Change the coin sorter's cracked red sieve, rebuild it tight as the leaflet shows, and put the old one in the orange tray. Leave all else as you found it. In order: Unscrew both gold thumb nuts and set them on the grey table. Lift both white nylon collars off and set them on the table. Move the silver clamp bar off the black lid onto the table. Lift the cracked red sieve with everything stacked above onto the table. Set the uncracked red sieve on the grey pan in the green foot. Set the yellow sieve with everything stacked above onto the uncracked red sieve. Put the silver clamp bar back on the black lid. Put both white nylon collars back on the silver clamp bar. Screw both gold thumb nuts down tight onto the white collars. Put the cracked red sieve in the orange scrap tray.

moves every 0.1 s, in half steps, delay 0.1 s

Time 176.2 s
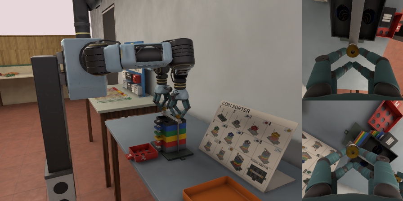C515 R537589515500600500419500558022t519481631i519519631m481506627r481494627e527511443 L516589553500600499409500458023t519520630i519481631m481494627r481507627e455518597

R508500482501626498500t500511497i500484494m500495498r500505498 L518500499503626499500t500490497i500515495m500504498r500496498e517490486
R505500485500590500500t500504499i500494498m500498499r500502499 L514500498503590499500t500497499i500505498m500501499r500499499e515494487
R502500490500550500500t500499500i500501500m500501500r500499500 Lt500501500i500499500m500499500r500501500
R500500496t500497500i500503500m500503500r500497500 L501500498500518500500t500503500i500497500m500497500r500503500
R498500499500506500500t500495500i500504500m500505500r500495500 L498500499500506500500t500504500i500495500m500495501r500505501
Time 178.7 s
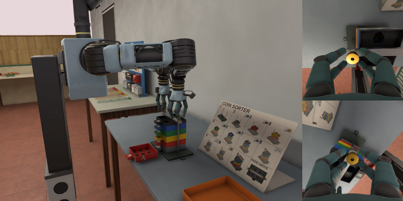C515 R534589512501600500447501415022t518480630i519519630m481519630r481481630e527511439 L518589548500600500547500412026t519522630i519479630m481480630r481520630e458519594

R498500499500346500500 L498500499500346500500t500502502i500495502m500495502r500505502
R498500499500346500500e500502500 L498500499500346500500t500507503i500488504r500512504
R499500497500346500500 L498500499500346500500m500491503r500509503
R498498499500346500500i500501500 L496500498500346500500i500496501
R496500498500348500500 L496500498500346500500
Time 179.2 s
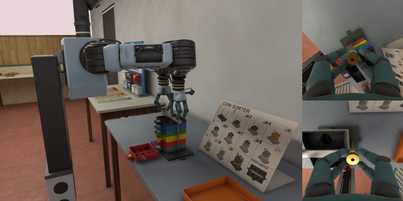C515 R534589512500600500550500413027t518478631i519521631m481522631r481478631e527512439 L518589548500600500600500500028t519522631i519478631m481479631r481521631e457521594

R498500499501348498500 L498498499500348500500
R498500499501348498500t500511500i500488500m500489500r500512500e499498502 L498498499500348500500t500488500i500512500m500512500r500488500e501508498
R498500499500346500500 L498500499500348500500t500490497i500515495m500515495r500485495
R496498498500372500500t500506500i500492500m500490500r500510500 L496500498500372500500t500496500i500505500m500504500r500496500
R498498499500416500500t500504500i500495500 L498500499500416500500t500496500i500505500m500504500r500496500
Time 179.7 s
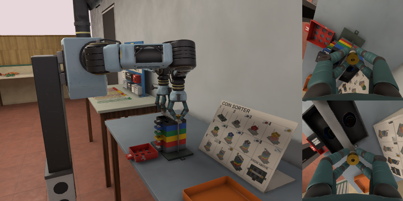C515 R534590512500600500600500502010t518487632i519513631m481514631r481487631e527512439 L518590548500600500549500587009t519513630i519488630m481488630r481512630e457522594

R498498499500486500500t500505498i500494497m500495498r500505498 L498498499500486500500t500487495i500518492m500518492r500482492
R498498499500560500500t500513495i500482492m500485493r500516493 L498500499500560500500t500473485i500536475m500537475r500463475
R496498498500614500500t500513494i500482491m500484492r500516492 L496498500500614500500t500468476i500543460m500543460r500456460
R496498498500644500500t500510495i500486493m500487493r500512493 L496498500500644500500t499477485i500534472m500533473r500466472
R496498498500654500500t500506497i500489495m500490496r500510495e499496506 L497496501500654500500t498485492i500526481m500525482r500474481
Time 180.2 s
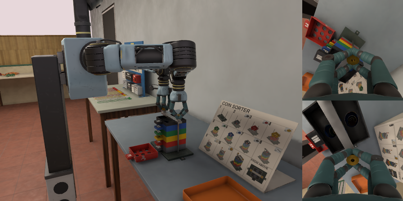C515 R534590512500600500599500488000t519494629i519506629m481507629r481494629e527512438 L518590548500600500560500580000t521502626i519496627m481498626r481503627e457523594

R496496498500656500500t500505498i500491496m500492497r500508496 L497496501500658500500t498490495i500521487m500519488r500479487e505486498
R496496498500656500500t500503499m500493498r500507497 L497496501500658500500t498491496i500521487m500518489r500479487
R496496498500656500500i500493497m500494497 L497496501501658498500t498492496i500519489m500515491r500481489
R496498498500658500500t499502499i500495498m500496498r500505498 L498498499501658498500t498494498i500515492m500512494r500485492
R496498498500658500500t499500500i500497499m500498499r500503499 L498498499501658498500t498497499i500511495m500508496r500489495
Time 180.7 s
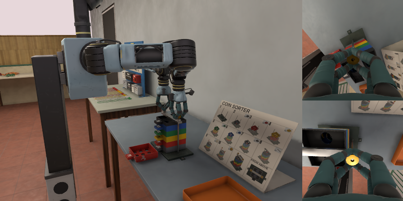C515 R534590512500600500535500406000t519494629i519506629m481507629r481494629e527511439 L518590548500600500599500483000t521502627i519496628m481498627r481504628e457521594

R496498498500658500500t499499501i500499500m500499500r500501500 L498498499500656500500t498500500i500507497m500505498r500493497
R496498498500656500500i500499500m500501500 L498498499500656500500t498501501i500505499m500502500r500496499
R496498498500656500500t500499501i500501500r500499500e499494506 L498498499500656500500t498502501i500503499m500500501r500498499
R496498498500656500500m500501500 L499500497500658500500t498503502i500501500m500499501r500499500
R498498499500658500500m500501501 L499500497500658500500t499503502m500498501r500500501
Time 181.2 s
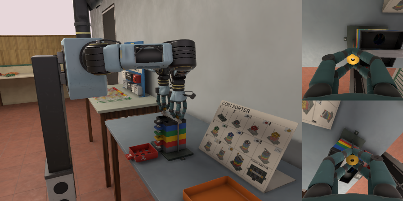C515 R534590512500600500433500426000t519493630i519506630m481508629r481493630e527511439 L518590549500600500531500405000t520504628i519494629m481497629r481505629e458520594

R498498499500658500500t499499500i500501500m500501501 L497500497500658500500t499504502i500500501m500497501r500501501
R498500499500658500500m500501501 L496500498500656500500i500499500r500502500e503492499
R498500499500656500500r500499500 L498502499500656500500m500496501r500502500
R498500499502656501500t500499500m500501500 L498502499500656500500t499502500r500502501
R498498499502656501500t499500500m500499500r500500501e500498504 L498500499500656500500r500502501
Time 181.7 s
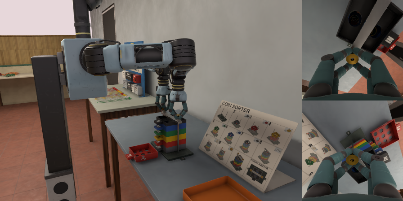C515 R534590512501600500403501526000t519492630i519507630m481509630r481492630e527511439 L518590548500600500430500429000t519507630i519492630m481496629r481506629e458518594

R499500497502656501500t500501500i500498500r500502500 L498500499500656500500i500500501
R499500497500658500500t500503499i500496498m500495498r500505498 L498500499500658500500
R497500497500630500500t500502499i500497499m500497499r500503499 L499502497500632500500t499502501i500499501m500495502r500502501
R496500498500584500500t500495500i500505500m500504500r500495500 L497500497500584500500t500507501i500494501m500491502r500507501
Rt500488501i500512501m500511501r500487501 Lt500512501i500488501m500486502r500512501
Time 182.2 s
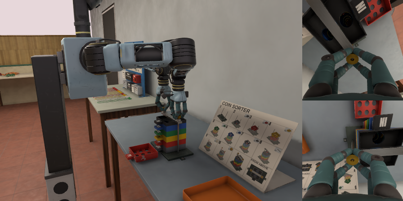C515 R534590512501600500472500596000t519492630i519507630m481509630r481493630e527510439 L518590548501600500403501524001t519509630i519491631m481494629r481508631e458517594

Rt500487501i500515501m500513501r500485501 L496500498t500512500i500487500m500486501r500513500
Rt500490501i500514501m500511501r500486501 Lt500508500m500487500
Ri500507500m500506500r500493500 Lm500493500r500505500
Li500498500m500498500
hold
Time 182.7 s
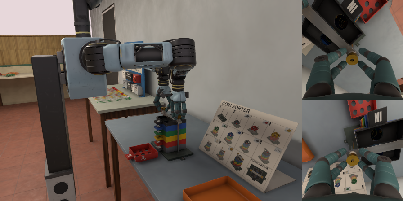C515 R534590512501600500482500598028t519478631i519522631m481522631r481477631e527510439 L518590548500600500406500534028t519522631i519478631m481477631r481522631e458517594

R498498499500492500500r500501500 L498498499500492500500
R499498497500452500500 L498498499502452501500
R499498497500404500500 L498498499502404501500
R499498497500366500500e500502500 L498500499502366501500
R499498497500350500500 L498500499500350500500
R498498499500344500500 L500500500500344500500
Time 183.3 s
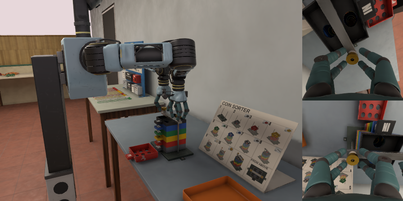C515 R534590512500600500445500583029t519478631i519522631m481522631r481478631e527511439 L518590548500600500400500494028t519522631i519478631m481478631r481522631e458518594

R498498499500342500500 L500498500501342498500
R498498499500342500500 L498498499501342498500
R500498500500342500500e498500505 L498498499501342498500
R498500499501344498500 L496500500500344500500e500504500
R498500499501344498500 L497500501500344500500
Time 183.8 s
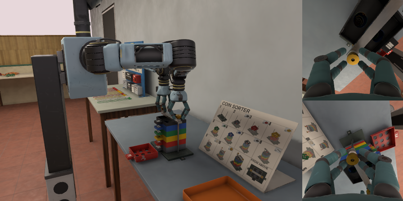C515 R534590512499600500401499489029t519478631i519522631m481522631r481478631e527511439 L518590548500600500460500408028t519522631i519478631m481478631r481522631e458519593

R498498499501342498500 L497498501500344500500
R498498499500342500500 L496498498501342498500
R498498499500342500500 L496498498501342498500
R498498499500342500500 L499498497501342498500
R498498499501342498500 L498498499500342500500e503502497
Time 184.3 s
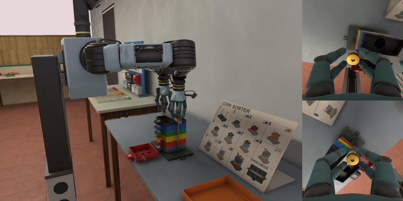C515 R534590512500600500465500406029t519478631i519522631m481522631r481478631e527512439 L518590549500600500563500422028t519522631i519478631m481478631r481522631e458520594

R498498499501344498500e499500502 L498500499500342500500
R496500498500344500500 L498500499500342500500
R496498498500344500500 L498500499500344500500
R496498498500342500500 L496500498500344500500
R498498499502342501500t500507499i500495500m500494500r500505500 L496500498500344500500t500494500i500506500m500506500r500494500
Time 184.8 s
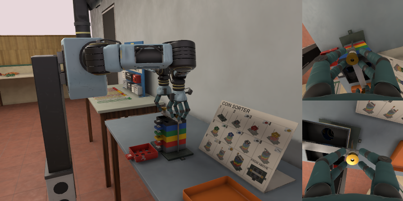C515 R534590512500600500567500426029t519478631i519522631m481522631r481478631e527512439 L518590549500600500598500521028t519522631i519478631m481478631r481522631e457521594

R498500499500342500500t500512499i500489500m500488500r500511500e501500503 L496498498500342500500t500488500i500512500m500512500r500488500
R498500499500350500500t500511500i500489500r500511500 L498498499500350500500t500495500i500505499m500505499r500494499
R498498499500390500500t500504500i500496500m500495500r500504500 L498498499500390500500t500485494i500523490m500523490r500476490
R498498499500446500500t500502500i500496500m500496500r500504500 L498500499500446500500t500497499i500504499m500504499r500495499
R498498499500526500500t500505498i500493497m500492497r500507497 L498498499500524500500t500484493i500522489m500523489r500478489
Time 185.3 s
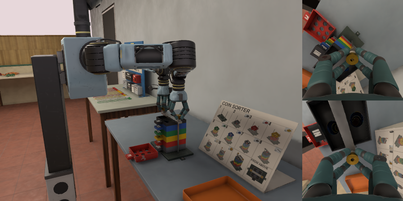C515 R534590512500600500598500521008t519489631i519513631m481512631r481488631e527512439 L518590549500600500531500595008t519512630i519488630m481488630r481511630e457523594

R498500499500590500500t500514493i500479490m500478489r500521490 L498498499500590500500t500477486i500533475m500534475r500467474
R498500499500634500500t500518491i500475486m500475485r500525486 L498500499500634500500t500477485i500535473m500535473r500465472
R496498498500650500500i500477487m500478486r500522487e499496502 L497498501500652500500t499483490i500530478m500528479r500471478e503498499
R496496498500656500500t499514493m500480488 L497496501500656500500t498486492i500529479m500525481r500471479e505490498
R497496501500656500500r500518489 L497498501500658500500m500524482
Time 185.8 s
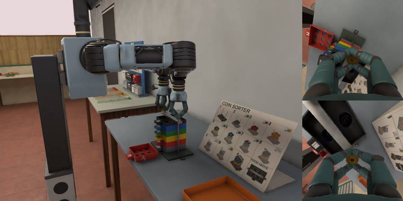C515 R534590512500600500595500470000t520494628i519506628m481503628r481497627e527512439 L518590548500600500574500567000t521500625i519495628m481499626r481505628e457522594

R497496501500656500500t499511495i500483491m500484491r500515491 L497498501500658500500t498489494i500527482m500521486r500473482
R497496501500656500500t499508496i500487493m500487493r500512493 L497498501500658500500t498493496i500523486m500516490r500477486
R497496501500658500500t499506498i500489495m500490495r500509496 L499498502500658500500t498496499i500518491m500512494r500482490
R498498499500658500500t499504499i500492497m500493497r500506498 L499498502500658500500t498498500i500513494m500508496r500486493
R500498500498658499500t499502500i500495498m500495498r500504499e499496506 L499498502500656500500t498500501i500509497m500504499r500491496
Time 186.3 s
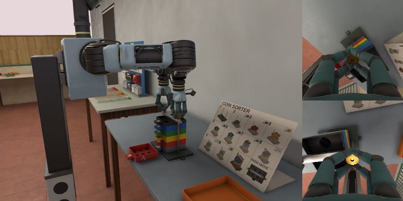C515 R534590512500600500517500401000t520495628i519505628m481503628r481497628e527512439 L518590548500600500594500465000t520501626i519495628m481499627r481505629e458521594

R500498500498656499500t499501500i500497499m500498499r500502499 L499500502500656500500t498502501i500506498m500502499r500495498
R500498500500656500500t499500500i500498500m500499500r500501500 L500500500500656500500t498503502i500504499m500500501r500497499
R500500500500656500500t499499500i500499500m500501500r500499500 L500500500500658500500t499504502i500502500m500498501r500498500
R501500498500658500500i500499500m500501500e499494506 L498500499500658500500t499504502i500501500m500497501r500499500
R501500498499658502500t499499500i500501500m500502500r500498501 L498502499500658500500i500499500m500497501r500500499e503492499
